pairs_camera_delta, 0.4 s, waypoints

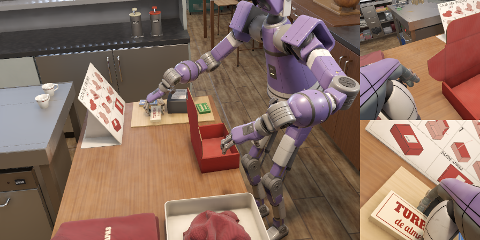R -130 -40 1857, 5 82 57, -100 8 -1, 52, tips 16 10 125, 21 77 126, 4 77 125, -13 77 122. L 214 87 1241, 6 56 83, 100 -4 -4, 96, tips 15 12 123, 21 -106 124, 4 -106 126, -13 -107 122. Base. Camera 1764, -6 -86 -52

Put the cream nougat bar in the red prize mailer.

R: position x=-5 y=-59 z=-36 rotation rx=-0.1 ry=-0.1 rz=+0.1 grip=-15 thumb thumb_x=+0 thumb_y=+16 thumb_z=-2 index index_x=-1 index_y=-10 index_z=-2 middle middle_x=+0 middle_y=-5 middle_z=-1 ring ring_x=+0 ring_y=-3 ring_z=-1 | L: position x=+0 y=+0 z=+0 index index_x=+0 index_y=+0 index_z=+0 middle middle_x=+0 middle_y=+0 middle_z=+0 ring ring_x=+0 ring_y=+0 ring_z=+0 | base forward=+0 left=+0 turn_left=+0.0
